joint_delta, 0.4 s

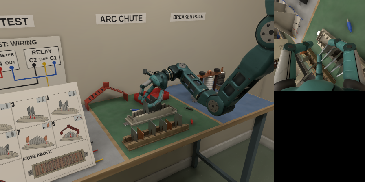R joints 21 22 94 84 -91 116, 544 46 960, 27 64 -72, -28 -66 -69, 50, tips 0 -28 151, 32 18 152, -30 17 152. Torso joints 666. Base. Camera 41 744 1361, 57 -73 -38, -79 -62 -1

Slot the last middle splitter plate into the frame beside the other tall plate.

R500500501500500501514t500489502i503502501m496503501 B500500500
